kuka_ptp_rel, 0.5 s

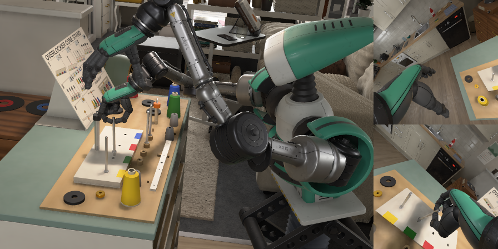R joints 84 44 -53 108 48 -95 54, 586 -168 1008, 7 0 -100, 99 -11 7, 0, tips 17 36 106, 20 54 108, 6 45 63, -10 42 56, -22 42 51. L joints 117 18 -47 68 55 -113 35, 584 121 1252, 0 0 -100, -100 0 0, 96, tips 15 12 123, 21 -106 124, 4 -106 125, -13 -107 122, -28 -104 102. Torso joints 186. Base. Camera 602 1126 1627, -17 -89 -43, -99 15 8

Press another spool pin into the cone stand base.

R: PTP_REL {A1 -0.12, A2 -0.06, A3 -1.28, A4 0.91, A5 -2.20, A6 -0.11, A7 0.12}
R: SET_thumb({thumb_x -1.1, thumb_y -4.0, thumb_z 3.1})
R: SET_index({index_x -1.0, index_y 4.0, index_z 2.0})
L: PTP_REL {A1 0.01, A2 0.00, A3 0.01, A4 0.06, A5 0.01, A6 -0.04, A7 0.04}
